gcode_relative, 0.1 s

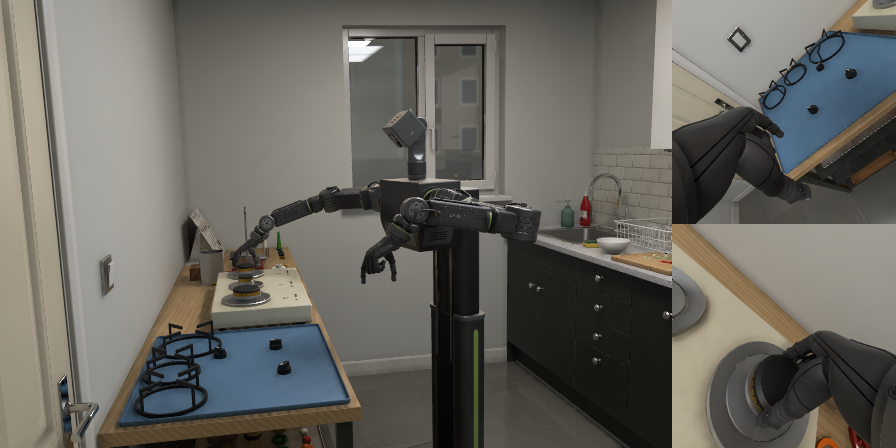R 511 -621 119, 1 3 -100, 97 -26 1, 74, tips 12 -4 104, 18 83 106, 3 83 106, -10 80 102, -23 79 90. L 421 399 260, 0 0 -100, -97 25 1, 47, tips 13 1 104, 12 -80 105, 5 -37 63, -8 -34 56, -18 -33 50. Base. Camera 1103 1694 609, -40 -91 -14, -91 40 -3

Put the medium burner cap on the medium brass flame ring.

T1 G91 G1 X0.0 Y0.0 Z0.0 A0.0 B0.0 C0.0 S80.6
T1 M100 (thumb) 0.0 -3.4 -0.6
T1 M100 (index) -0.1 3.8 -1.5
T1 M100 (middle) 0.0 2.4 0.0
T1 M100 (ring) 0.0 3.0 0.0
T1 M100 (little) -0.5 2.2 -1.5
T2 G91 G1 X0.0 Y0.0 Z0.0 A0.0 B0.0 C0.0 S48.1
